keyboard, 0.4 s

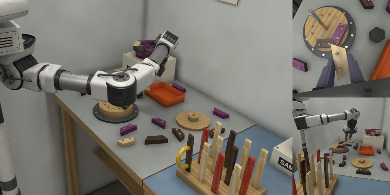R 16 594 1229, -41 91 11, 26 0 97, 25. Base. Camera 1587, 2 47 88, 100 -5 0

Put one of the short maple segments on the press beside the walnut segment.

> a72 f8 s44 q13 x25
